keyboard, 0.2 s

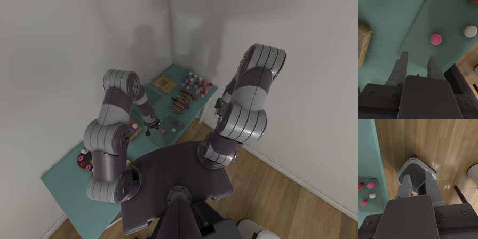R 262 685 390, 0 100 0, 92 0 -39, 28. L -171 780 322, -1 100 0, 96 1 -29, 40. Base. Head -17 63. Camera 888, 0 89 45, 100 0 0

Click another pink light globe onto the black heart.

L> d32 f19 w8 q1
